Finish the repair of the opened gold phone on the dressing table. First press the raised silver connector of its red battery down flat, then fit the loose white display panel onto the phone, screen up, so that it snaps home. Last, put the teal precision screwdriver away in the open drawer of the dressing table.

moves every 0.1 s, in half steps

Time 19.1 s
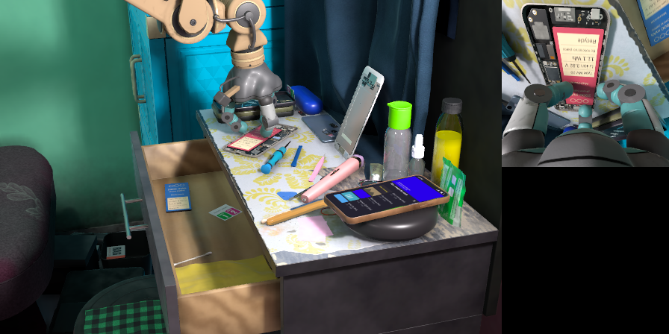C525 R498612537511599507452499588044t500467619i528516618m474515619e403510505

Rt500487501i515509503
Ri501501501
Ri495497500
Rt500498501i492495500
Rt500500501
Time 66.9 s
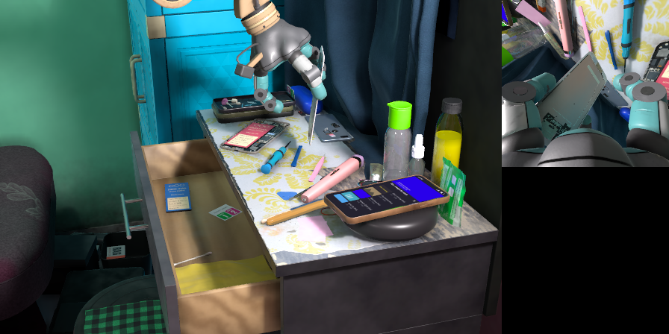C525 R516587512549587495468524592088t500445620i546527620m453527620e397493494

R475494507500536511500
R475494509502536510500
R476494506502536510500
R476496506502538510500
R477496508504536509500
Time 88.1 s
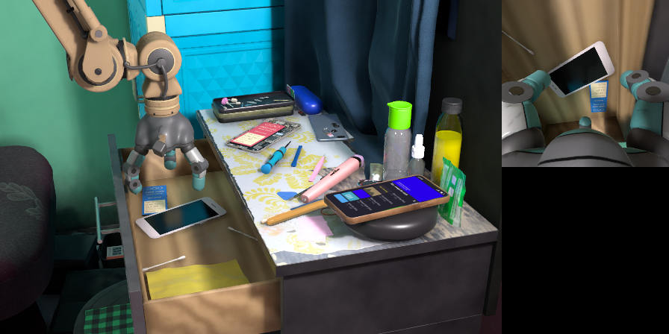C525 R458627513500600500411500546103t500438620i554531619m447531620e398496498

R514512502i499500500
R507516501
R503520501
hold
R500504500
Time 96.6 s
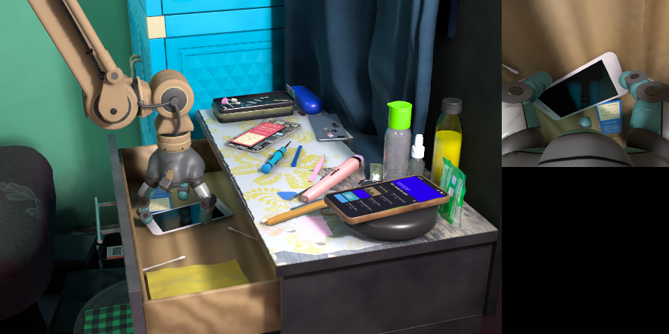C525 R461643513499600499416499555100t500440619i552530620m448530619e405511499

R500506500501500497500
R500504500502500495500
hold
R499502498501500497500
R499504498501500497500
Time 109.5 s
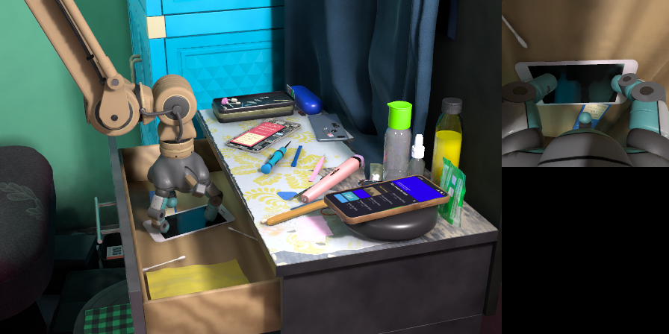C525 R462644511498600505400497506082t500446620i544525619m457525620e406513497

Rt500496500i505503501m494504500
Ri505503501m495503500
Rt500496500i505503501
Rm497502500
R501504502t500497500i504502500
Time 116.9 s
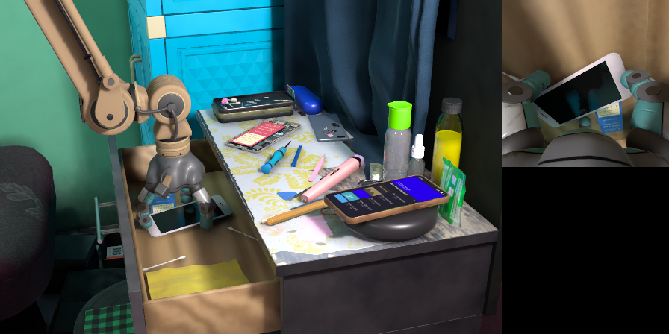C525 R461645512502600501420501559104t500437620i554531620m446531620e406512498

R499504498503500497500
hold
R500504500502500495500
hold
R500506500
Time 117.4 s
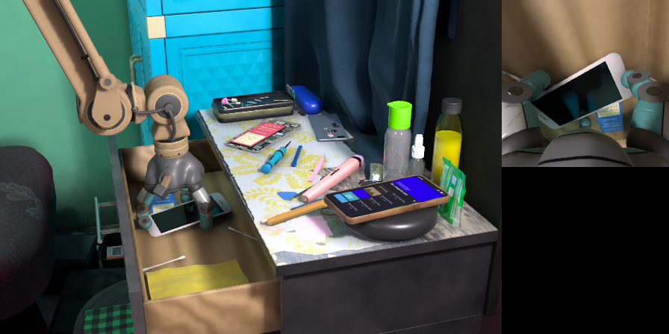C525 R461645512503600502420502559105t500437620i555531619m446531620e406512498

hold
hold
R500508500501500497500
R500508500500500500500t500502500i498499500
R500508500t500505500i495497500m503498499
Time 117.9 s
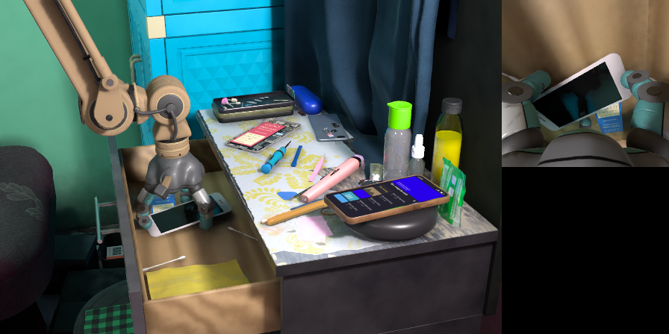C525 R461645512501600501420501559104t500438620i554531619m446531620e406512498

Rt500508500i492495501m506496500
R500506500t500510500i493496501m509495500
Rt500505500m504498500
Rt500505500i494497501m504498500
Rt500499500m499500500
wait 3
Rt500501500i497498501m501499500
Rt500502500i496498501m502499500
hold
R500506500
Rm502499500
R497506499
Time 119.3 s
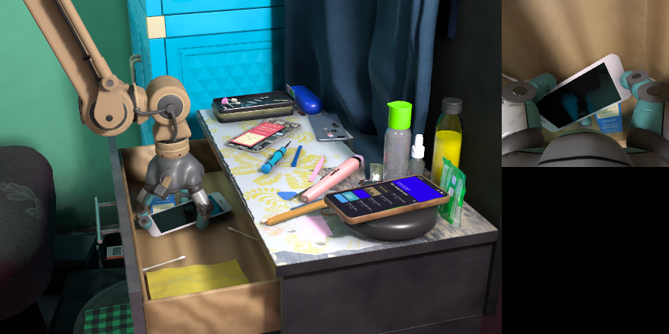C525 R461645512501600501420501559094t500445620i553531619m451528620e406513498

hold
Rt500502500i496498501
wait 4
Rt500503500i495497501m504498500
hold
Rm504497500
Rt500503500i494497501
R500506500501500497500
R500504500
R500502500500500500500
hold
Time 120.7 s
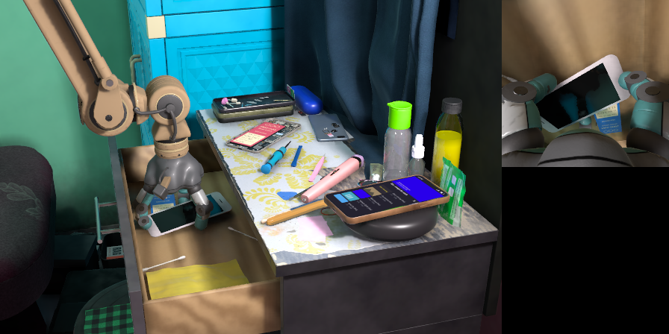C525 R460645511501600500420500559092t500446620i552530619m452528620e406512498

R500500500499500503500
hold
R500498500
R500496500
R500494500
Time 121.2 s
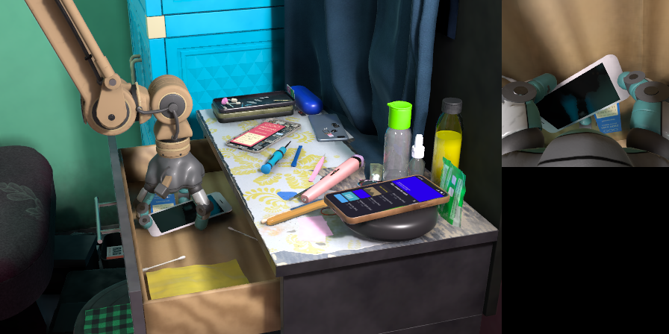C525 R460645511499600500420499559092t500446620i551529620m452528620e406512498

R503492501
R503490501
R501490502
R500488500
R502488499
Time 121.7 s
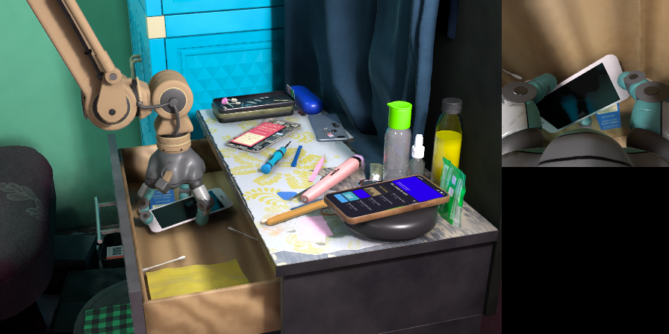C525 R461643512499600500420499559092t500446620i551529620m452528620e405511498

R502490499i496498500m504497500
R501492502
hold
R500496500
hold
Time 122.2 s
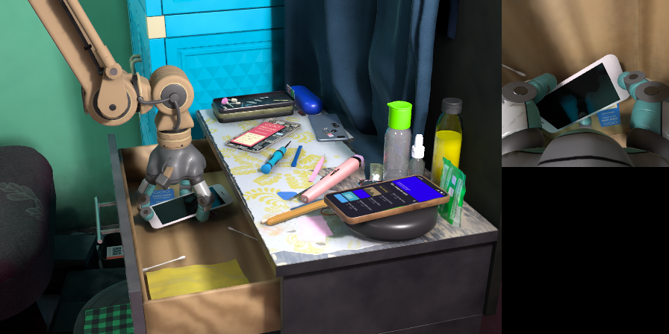C525 R461641512499600500420499559092t500446620i551529620m452528620e405509498

Rm504496500
Rm504496500
R499500503500496500500m504496500
R497498503500490500500t500504500m504496500
R496496506500484500500m503496500
R495496509500478500500m503496500
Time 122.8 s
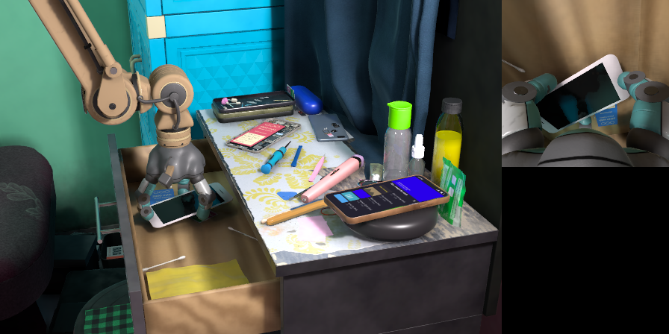C525 R461641513499600500416499554091t500446620i551529620m452528620e405509499

R496496511500474500500m503496500
R496496511500472500500m504496500
R494496511500472500500m504496500
R495496513500472500500m504496500
R494492511500470500500m504496500
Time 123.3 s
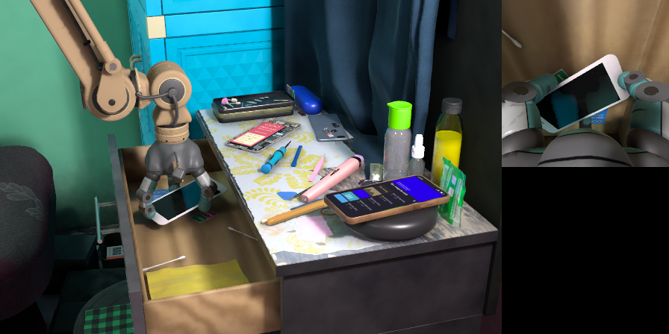C525 R460640516499600499405499531091t500446620i551529620m452528620e404508501

R494490511500470500500m504496500
R492488512499472498500m504496500
R492488512499474498500m503496500
R493488510500476500500m504496500
R494490507500478500500m504496500
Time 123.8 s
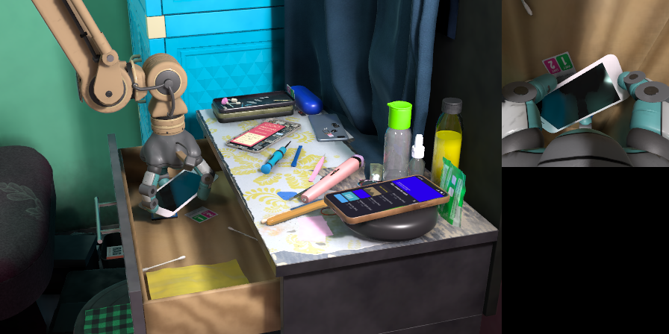C525 R458637519500600499400500505091t500446620i551529620m452528620e402506503

R494492507500482500500m504496500
R494492507500486500500m504496500
R495488504500488500500m504496500
R496484502499492498500m504496500
R496476500499496498500m504496500
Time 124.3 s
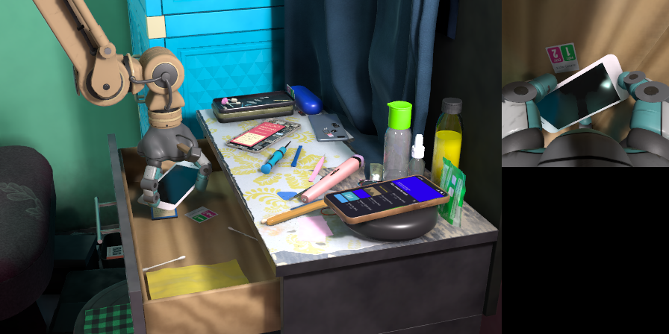C525 R457634520501600498400500492091t500446620i551529620m452528620e401503503

R496468500m504496500
R493464499m504496500
R493464499497500499500m504496500
R493464499m504496500
R491464500m504496500
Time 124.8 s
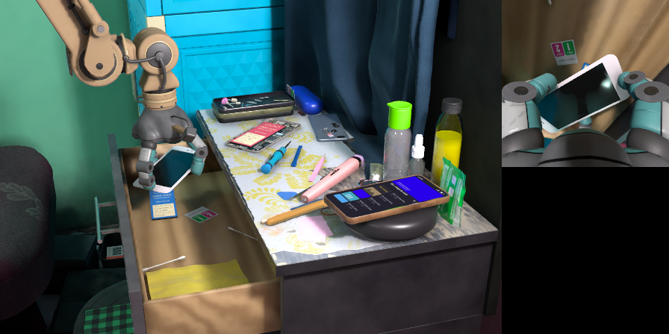C525 R455625520501600497400501491091t500446620i551529620m452528620e397495503

R493462499m504496500
R495462498m504496500
R499462498m504496500
R502462499m504496500
R505460502500502500500t500503499m504496499
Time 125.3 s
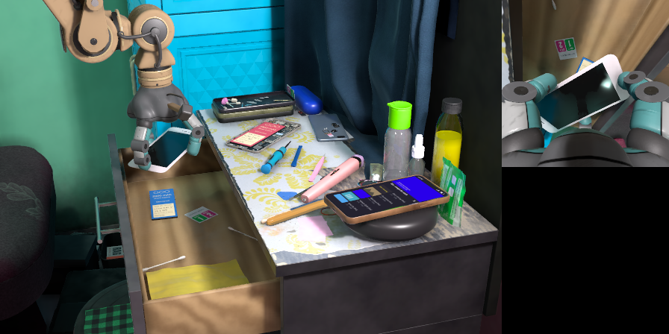C525 R455616520501600497400501491091t500446620i551529620m452528620e392487501

R511460504m504496499
R518466505500502500500m503496500
R522474505500504500500m503496500
R528484509m503496500
R536490512499504498500m504496500
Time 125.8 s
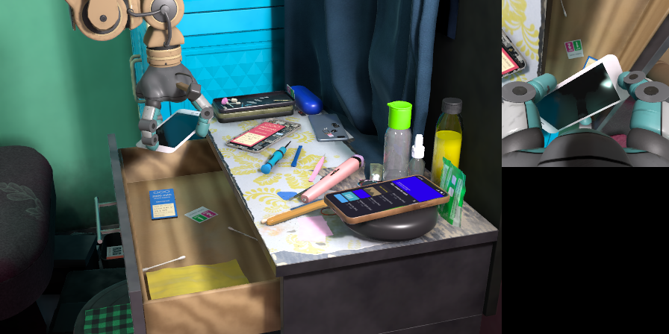C525 R460607521501600497400501494091t500446619i551529620m452528620e390484500

R549492515499506498500m504496500
R558494518498506501500m504496500
R563494518498508501500m504496500
R565494519497508499500m503496500
R565494519499506498500m503496500
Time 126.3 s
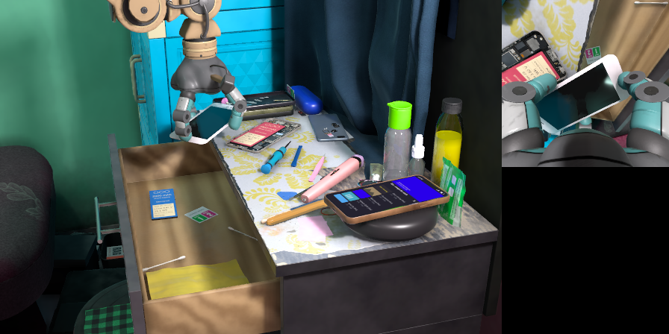C525 R476606526500600495400500500091t500446619i551529620m452528620e395492502

R564496521500506500500m504496500
R564494520498508501500m504496500
R564494520497508499500m504496500
R558494518499506498500m503496500
R551496516499504498500m503496500
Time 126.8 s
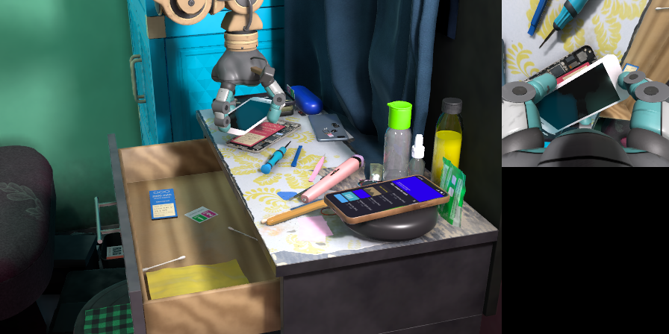C525 R493605531499600493400500507091t500446619i551529620m452528620e402506504

R539496513500504500500m503496500
R528498509500504500500m503496500
R514498502m504496500
Rm504496500
Rm504496500
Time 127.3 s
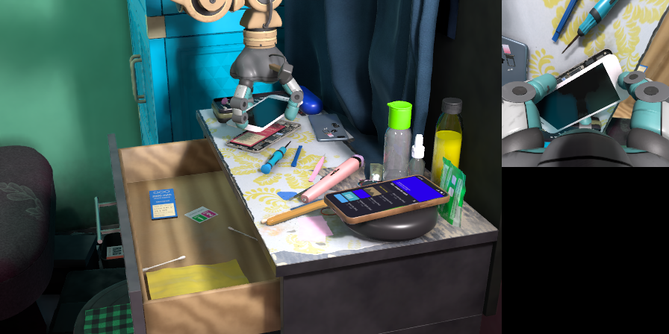C525 R500604533499600493400500509091t500446619i551529620m452528620e404513505

R498498501m503496500
Rm503496500
Rm503496500
R499504498m503496500
R497514497m503496500
R496522495502502499500m503496500
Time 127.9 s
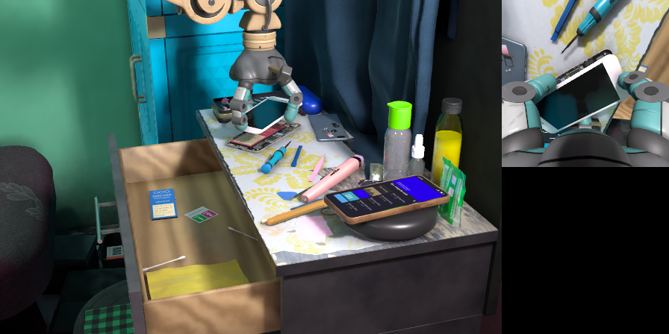C525 R499605532499600493400500509091t500446619i551529620m452528620e404514505

R496522495m503496500
R498516496501500497500m503496500
R499512498m503496500
R497510499m503496500
R500510500m504496500
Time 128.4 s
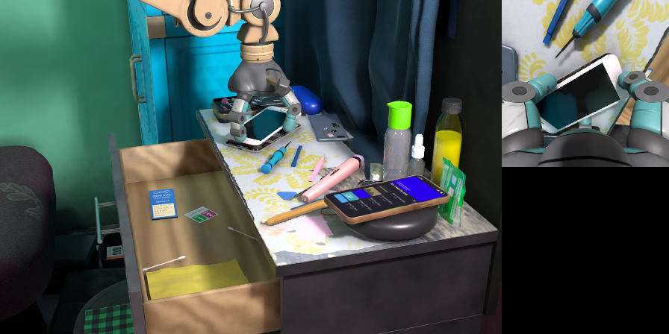C525 R499611532500600494400501510091t500446619i551529620m452528620e405515505

R500506500m504496500
R500502500m503496500
Rm503496500
Rm503496500
Rm503496500
R498500501m503496500
R498502501m503496500
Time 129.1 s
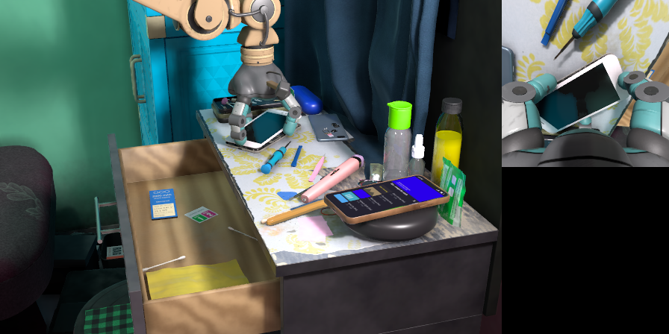C525 R499612532500600494400501510091t500446619i551529620m452528620e405516505

R500504500500502500500m503496500
Rm503496499
R499502498m503496499
Rm503496500
Rm503496500
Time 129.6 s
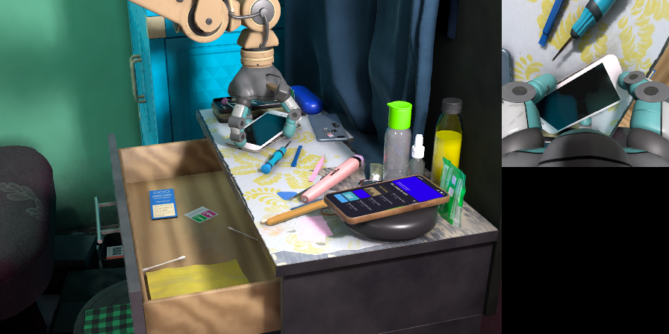C525 R499613532500600494401501511091t500446619i551529620m452528619e405516505

Rm503496500
Rt500502500i498499500m502498500
Rt500499500i499500500m501500500
Ri501500500m499500500
Rt500499500
Rt500499500i501501500m499501500
Rt500499500i502501500m498501500
Rt500494500i505503500m494503500
Rt500493500i506503500m493504500
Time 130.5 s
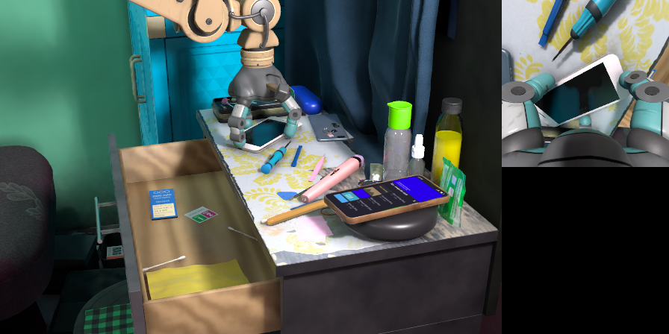C525 R499613532500600494401501511096t500443619i553531620m450529619e405516505

Rt500495500m493504500
hold
Ri500500499m496502500
Ri498499500
hold
Ri497498500
R500498500m499500500
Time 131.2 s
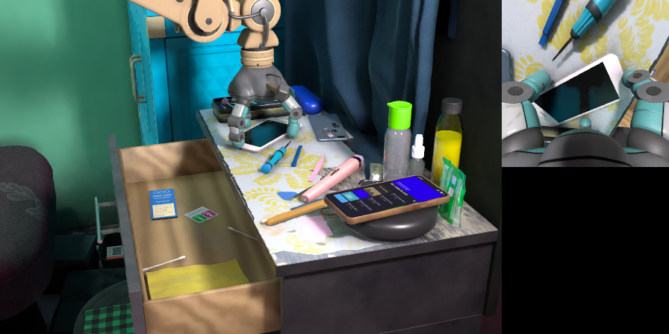C525 R499613532500600494401501510106t500438619i555532620m444532620e405516505

R498494501500500500500m500500499
R498492501m502499500
hold
Rm502499500
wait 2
R501496502
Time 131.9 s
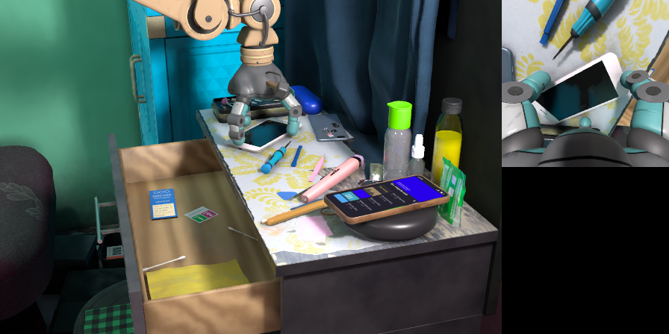C525 R499612532500600494401501510103t500438619i554531619m446531619e405515505

R503494503501500502500
R506498508501498506500
R509500511501498506500
R510502513501500506500
R507502510501500506500
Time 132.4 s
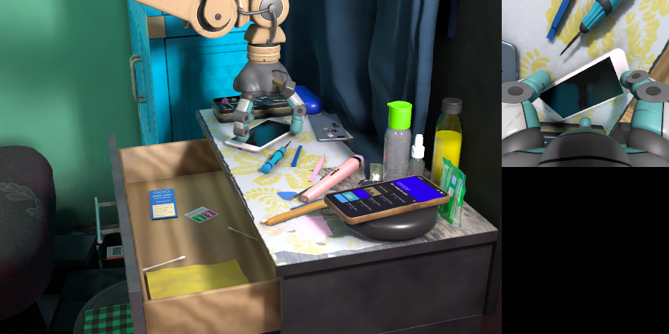C525 R501611534496600495401496510103t500438619i554531619m446531619e406521506

R503506507501500506500
R500506504500500504500
R497504503
hold
R496500502
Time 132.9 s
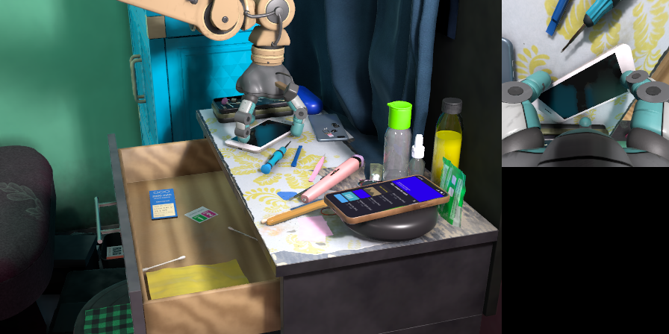C525 R501613535493600495401493510103t500438619i554531619m446531619e407526506

R497498503
R497498503
R496500502
hold
hold
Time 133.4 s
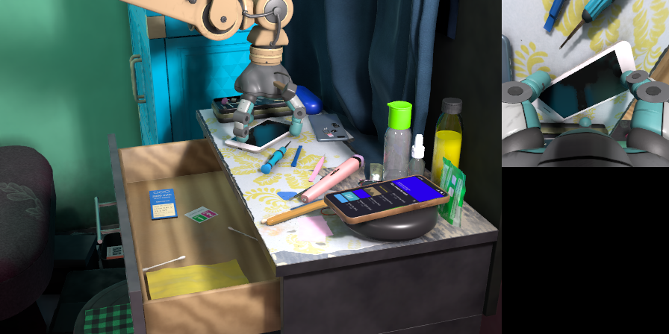C525 R500613536493600495401493510103t500438619i554531619m446531619e407525507

hold
hold
R504498498497500499500
R506500495495502498500t500502500i498499500m502499500
R505500496t500506500i495497500m505497500
R503500497t500509500i492496500m508495500
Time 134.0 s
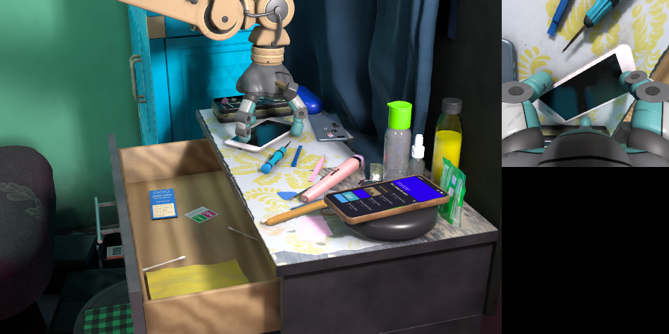C525 R501613535493599492401494511098t500441619i551530619m448530619e407526507

Rt500511500i491495500m510494500
Rt500501500i498499500m502499500
Rt500501500i498499500m502499500
hold
Rt500502500i499499500m502499500
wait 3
R501500502
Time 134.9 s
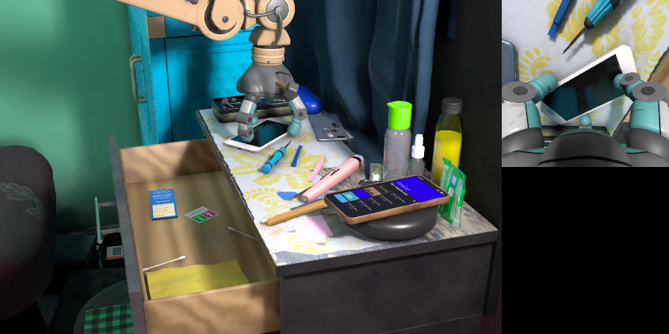C525 R501613535494600492401494511086t500447619i546526620m454527619e407527507

R501500502500498500500
hold
R500498500
hold
R500500500m502499500
hold
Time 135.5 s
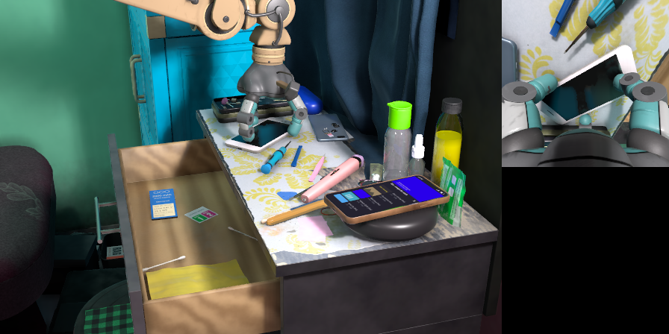C525 R502613535494600492401494510085t500447619i546526620m454527619e407527507

hold
hold
R500500500499498498500
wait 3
Rm501500500
Rt500501500
Rt500499500i501500500m499500500
Ri501501500
Rt500498500i502501500m498501500
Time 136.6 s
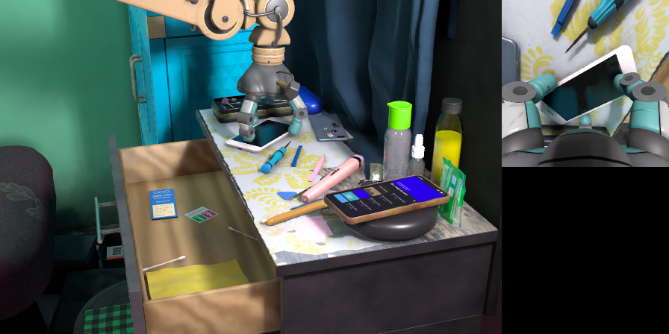C525 R502613535494600492401495509087t500446619i547527620m453527619e407527507

Rt500498500i502501500m498501500
Rt500495500i505503500m495503500
Rm494503500
Rm494504500
Rm495503500
R500498500
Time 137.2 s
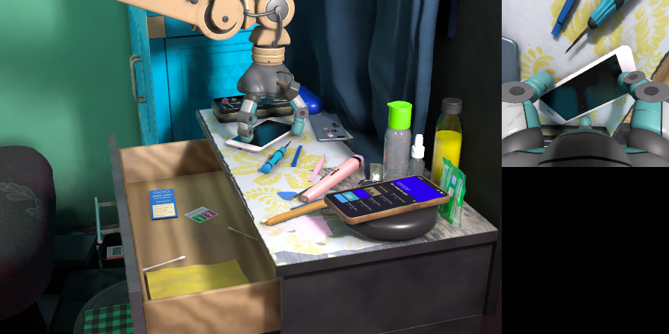C525 R502613535494600492401495509098t500441619i551529620m448530619e407527507

hold
R500494500m500500501
R498486501m502499500
R498484501t500504500i497498500m504498500
R500486500t500507500i494496500m506496500
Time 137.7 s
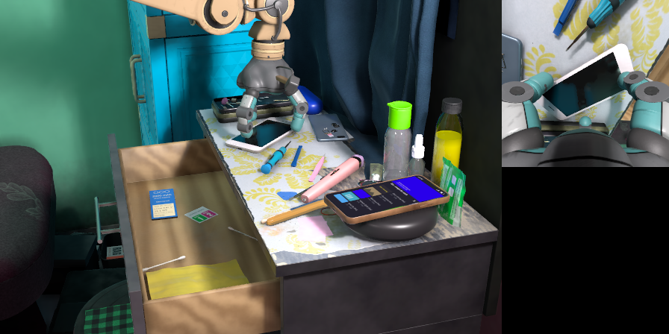C525 R502610536494600492401495509096t500443619i550529620m449530619e407525507

R500492500t500510500i491495500m508495500
R500496500502500499500t500511500i490494500m510494500
R500498500504500498500t500512500i490494500m510494500
R500500500505502498500t500511500i490494500m510494500
R501500502505502496500t500505500i496497500m510494500
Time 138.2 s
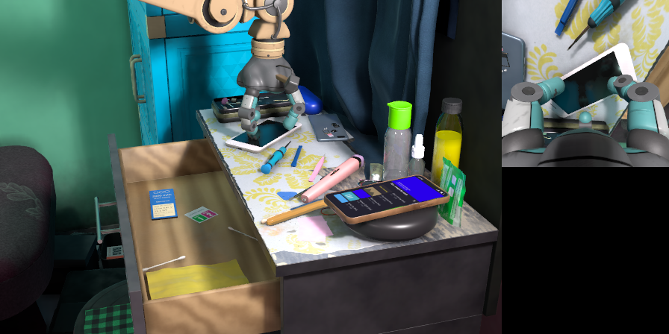C525 R502610536496600495401496510066t500458620i538522620m461523620e407523506

R501500502505500496500t500504500i496497500m504497500
R501500502505500498500i497498500m504497500
R501500502505502498500t500506498i493496498m505497498
R499500503505502496500t500501500i499499500m501499500
Rt500502499i497498499m503498499
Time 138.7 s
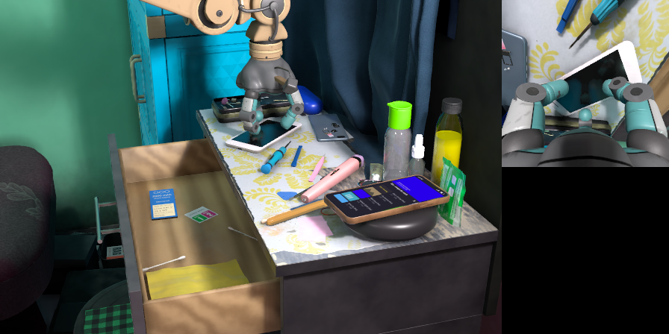C525 R502610536499600499401499510055t500463619i533519619m467519619e406520506

R500498500502500499500t500498501i501501501m500500501
hold
hold
hold
R500506500
R500514500502500499500
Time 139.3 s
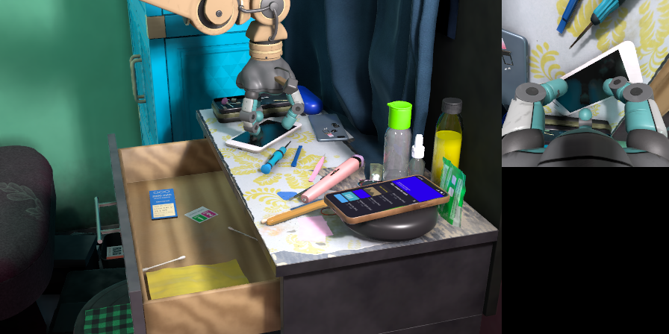C525 R502610536499600500401499510057t500461620i533519620m467519620e406520506

R500516500
R500516500
R500520500
R500526500
hold
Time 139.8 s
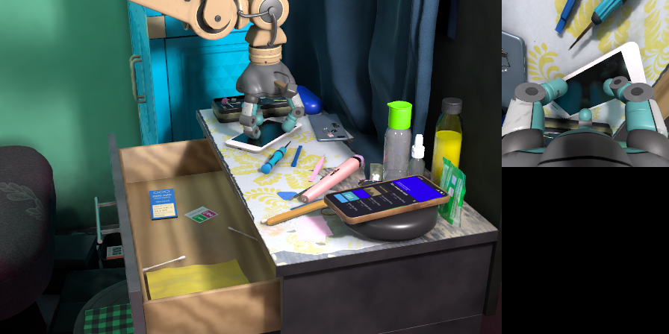C525 R502612536500600500401500510057t500461619i534519619m467519619e407521505

R500526500
hold
Rt500503499i496498499m504497499
Rt500506498i492495497m508495497
Rt500508497i489494496m511494496
Rt500511497i487493495m513492495
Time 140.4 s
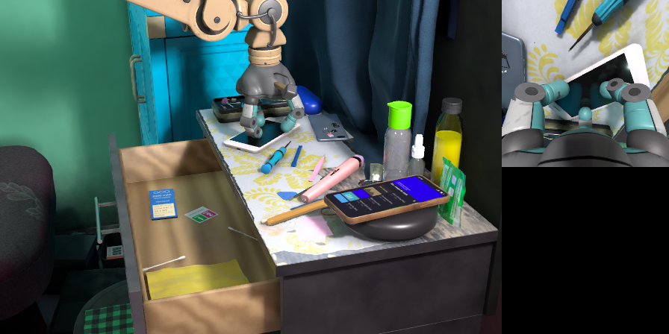C525 R502613536501600500401501510044t500466616i527516616m473516616e407521505

R498516501t500507499i492495497m509495497
R498506501t500502501i497499500m502499500
R498496501t500495503i503502502m497502502
R500490500t500487506i512507505m488507505
R500488500t500485505
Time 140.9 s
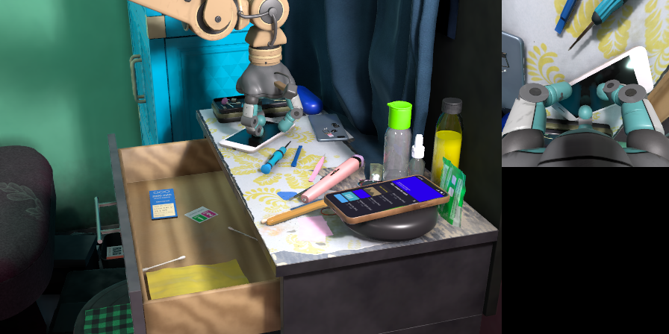C525 R502612536500600500401500510044t500465618i527516617m473515618e406521505

R500490500t500492503
Rt500498500
hold
hold
R500496500t500501500
R500492500t500499500i501501500m498501500
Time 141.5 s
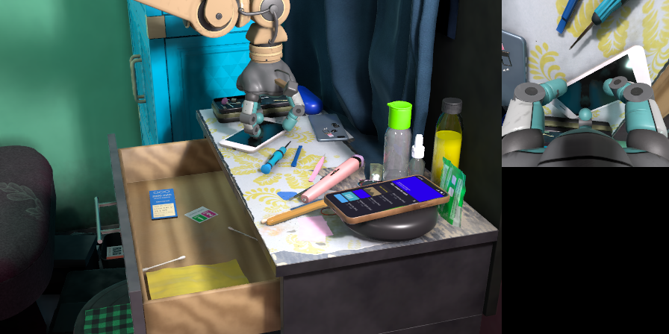C525 R502611536500600500401500510057t500461619i534519619m467519620e406520505

R500492500t500496500i504502500m495503500
R497492499t500492500i507504500m493504500
R497494499t500490500i509505500m491505500
R497496497t500489500i511506500m490506500
R496498495498500501500t500488500i511506500m489506500
